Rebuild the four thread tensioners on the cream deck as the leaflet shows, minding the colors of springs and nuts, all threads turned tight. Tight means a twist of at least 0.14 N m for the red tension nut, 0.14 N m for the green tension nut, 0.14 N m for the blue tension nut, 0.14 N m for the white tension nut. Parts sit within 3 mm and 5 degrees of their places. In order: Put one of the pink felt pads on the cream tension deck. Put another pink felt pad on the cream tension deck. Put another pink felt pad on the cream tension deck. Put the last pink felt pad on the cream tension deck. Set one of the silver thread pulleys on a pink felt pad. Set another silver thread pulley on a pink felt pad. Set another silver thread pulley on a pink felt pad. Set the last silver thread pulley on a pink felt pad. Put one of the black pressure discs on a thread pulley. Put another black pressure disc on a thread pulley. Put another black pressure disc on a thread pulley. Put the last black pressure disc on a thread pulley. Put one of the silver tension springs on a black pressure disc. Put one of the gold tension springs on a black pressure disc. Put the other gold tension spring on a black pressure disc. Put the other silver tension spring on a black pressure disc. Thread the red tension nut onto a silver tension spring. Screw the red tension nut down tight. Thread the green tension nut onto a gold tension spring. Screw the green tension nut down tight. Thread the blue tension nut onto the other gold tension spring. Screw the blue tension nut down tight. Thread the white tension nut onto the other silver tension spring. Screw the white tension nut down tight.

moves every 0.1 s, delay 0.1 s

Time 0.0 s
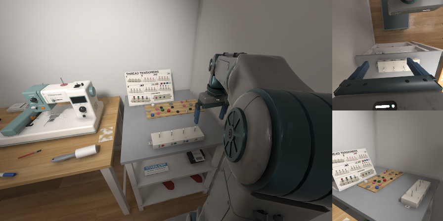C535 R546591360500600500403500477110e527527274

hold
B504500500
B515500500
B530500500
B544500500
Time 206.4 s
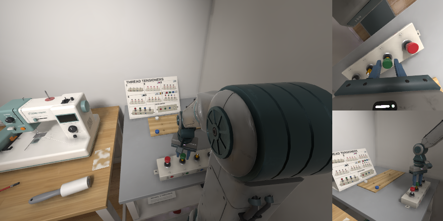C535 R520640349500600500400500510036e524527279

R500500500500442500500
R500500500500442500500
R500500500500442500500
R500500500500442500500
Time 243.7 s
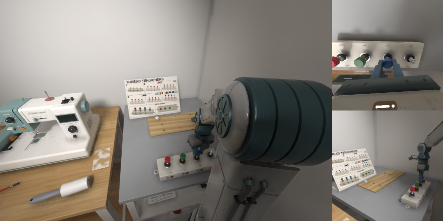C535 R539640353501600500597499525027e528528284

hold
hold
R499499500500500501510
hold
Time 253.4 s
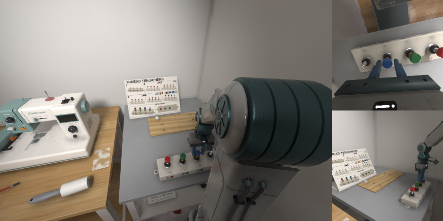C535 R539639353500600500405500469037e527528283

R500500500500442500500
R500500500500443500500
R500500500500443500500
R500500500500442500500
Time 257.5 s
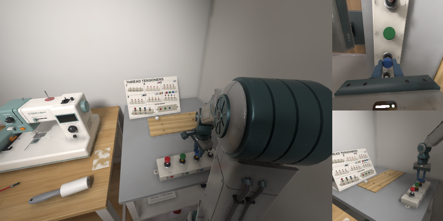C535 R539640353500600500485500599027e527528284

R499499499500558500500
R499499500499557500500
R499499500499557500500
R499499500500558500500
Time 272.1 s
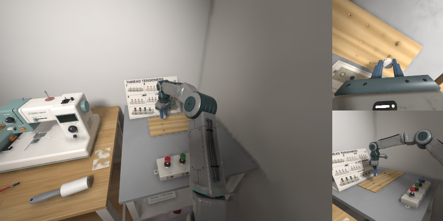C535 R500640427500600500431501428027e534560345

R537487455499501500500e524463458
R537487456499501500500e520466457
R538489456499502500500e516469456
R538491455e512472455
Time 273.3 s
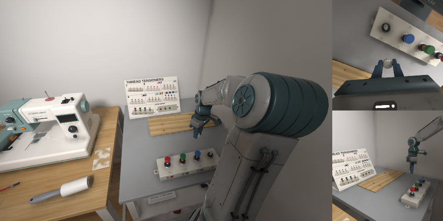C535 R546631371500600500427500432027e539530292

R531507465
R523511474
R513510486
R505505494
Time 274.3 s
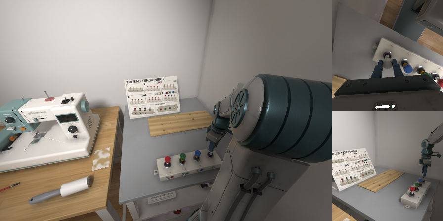C535 R558635357501600500426501432027e535528286

R499511501
R499512501
R500509500
hold
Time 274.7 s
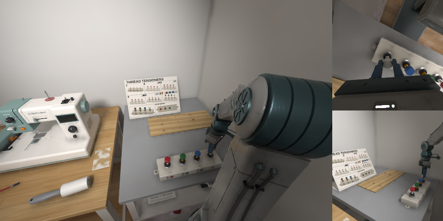C535 R558638357501600500426501432027e537529288

R500504499
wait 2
R500500499
R500496499
R500492499
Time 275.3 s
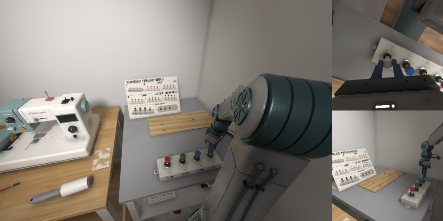C535 R558638357501600500426501432027e536529288

R500490500
R500493500
hold
hold
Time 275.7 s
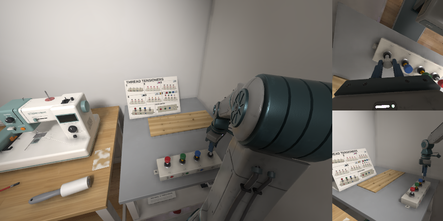C535 R558635357501600500426501432027e535528286

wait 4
R500505500
R500510500
R500511500
R500508500
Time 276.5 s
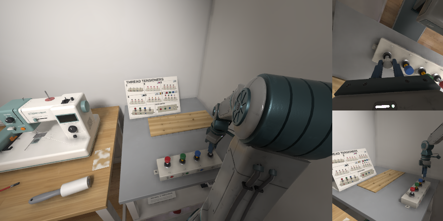C535 R558638357501600500426500432027e537529288

R500504500
hold
hold
R499501500
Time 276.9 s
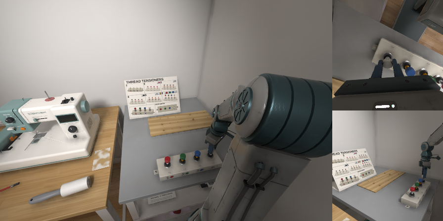C535 R558639357501600500426501432027e537529288

hold
R499501500
R499501500500504500500
R499502500500521501500
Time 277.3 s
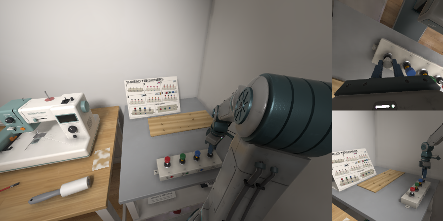C535 R558639357501600500426501433027e537529289

R499502500500541501500
R499502500500552500500
R499502500500554500500
R499501500500554501500
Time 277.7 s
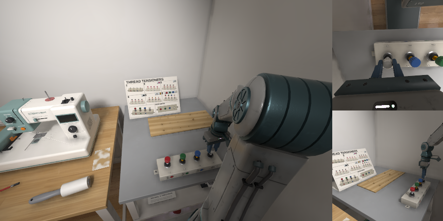C535 R558640357501600500402501482027e537529289

R499501500500554501500
R499501500500554500500
R499501500500554500500
R499501500501554500500
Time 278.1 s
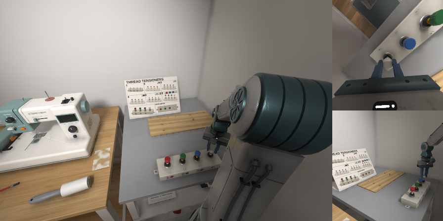C535 R558640357501600499422501562027e536529289

R499501500501554500500
R500501500501554500500
R500501500500554501500
R500501500500554501500e502501499
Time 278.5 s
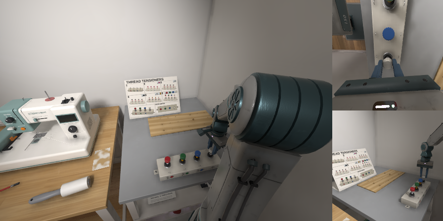C535 R558640357501600500477501597027e535529290

R500501500501554500500
R500501500501554500500
R500501499501554500500
R500501499501554500500
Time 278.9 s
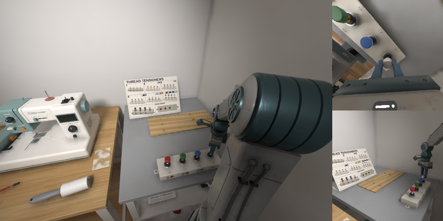C535 R558639357501600500550500587027e535529290

R500501499500554500500
R499501499500554500500
R499501499500550500500
R499501499500532500500
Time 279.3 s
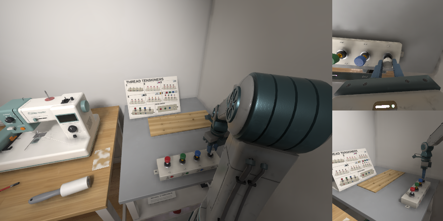C535 R558639357500600500596500529027e534529290

R499501499500513500500
R499501499500503500500
hold
hold
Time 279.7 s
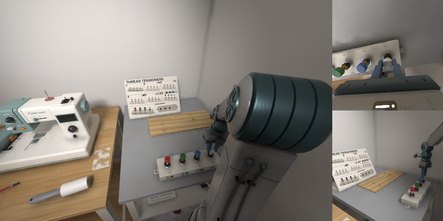C535 R558639357500600500600500509027e534529290

R499501499500500500510
R499501499500500500509
hold
hold
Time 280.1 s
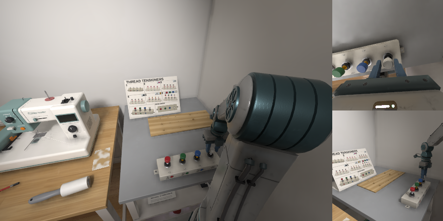C535 R558640357500600500600500509036e534529290

R501500500500496500500
R501500500500478500500
R500500500500458500500
R500499500500447500500
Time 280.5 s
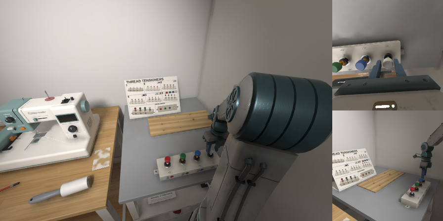C535 R558640357500600500593500537036e534529290

R500499500500444500500
R500500500500444500500
R500500500500444500500e505499499
R500500500500444500500
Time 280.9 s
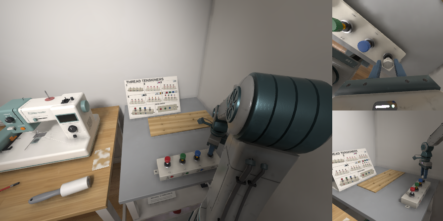C535 R558640357500600500547500588036e535529290

R501500500500444500500
R499501500500444500500
R500500500500444500500
R500500500500444500500
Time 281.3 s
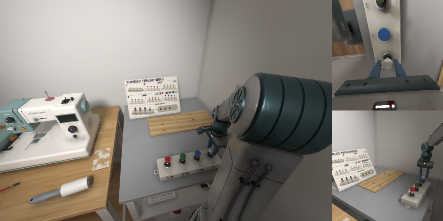C535 R558640357500600500461500592036e536529289

R500500500500445500500
R500500500500445500500
R500500500500444500500
R500500500500444500500
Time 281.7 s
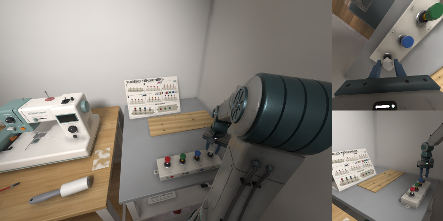C535 R558640357500600500407500537036e536529289

R500500500500444500500
R500500500500444499500
R500500500500444499500e505501498
R500500500500444500500
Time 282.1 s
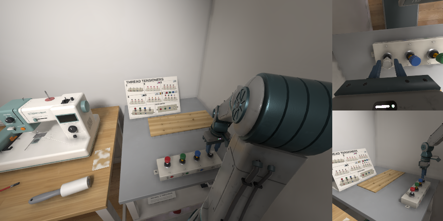C535 R558640357501600500408501460036e537529289

R501500500500445500500
R500500500500444500500
R499500500500444500500
R501499500500444500500
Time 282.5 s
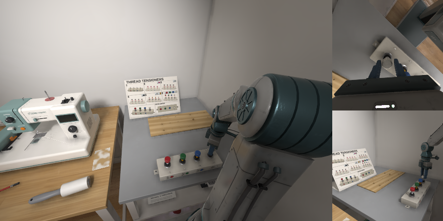C535 R558640357500600500455500411036e539529288

R500499500500444499500
R500500500500444499500
R500500500500444500500
R501500500500445500500
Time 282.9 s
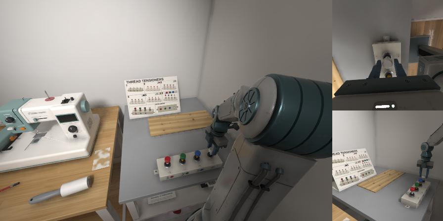C535 R558640357501600500542500409036e540529288

R500500500500448500500e506501498
R499500499500466500500
hold
R500500500500498500500
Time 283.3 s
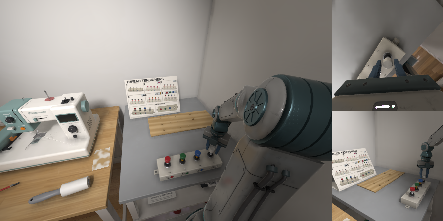C535 R558640357500600500580500440036e541529287

R500500501500500500464
hold
R500500500
hold
R500500500500504500500
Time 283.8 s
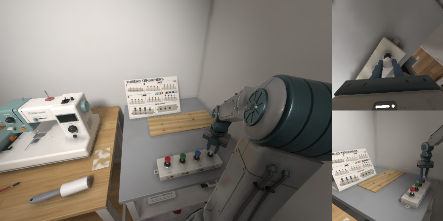C535 R558640357500600500580500440027e541529288

R500500500500522500500
R500500500500542500500
R500500500500553500500
R500500500500555500500
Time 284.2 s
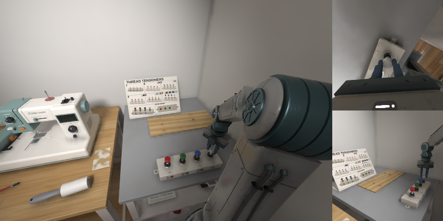C535 R558640357501600500559500419027e540529288

R500500500500556500500
R500500500500556500500
R500500500500556500500
R500500499500556500500
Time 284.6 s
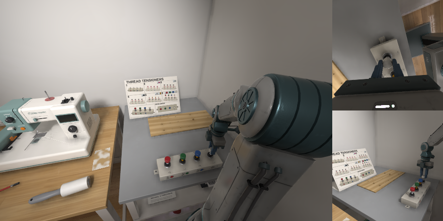C535 R558640357501600500475500403027e538529289

R500500499501556500500
R500500499501555500500
R500500499500555500500
R500500499500556500500
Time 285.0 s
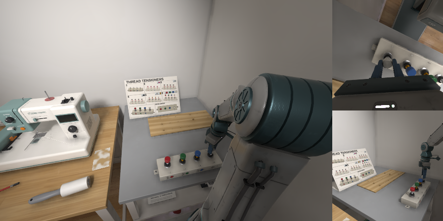C535 R558640357500600500419500441027e537529289

R500500499500556500500
R499500498500556500500
R499500498500555500500
R499500498500555500500
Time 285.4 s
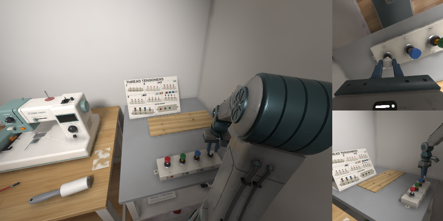C535 R558640357501600500401501516027e536529289

R499500498500556500500
R499500499500556500500e502500499
R499500499500556501500
R498500499500556501500
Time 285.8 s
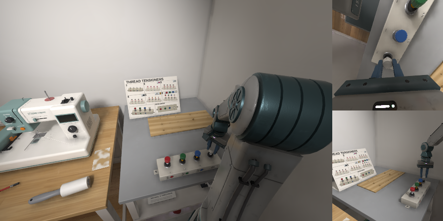C535 R558640357501600500450500587027e536529289

R498500499500555500500
R498500499500555500500
R498500499500556500500
R498500500501556500500
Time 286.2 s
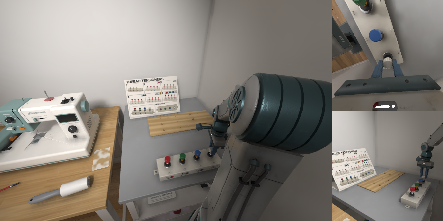C535 R558640357501600499526500596027e535529290

R498500500501555500500
R498499500501555500500
R499499500501556500500
R499499500501552500500
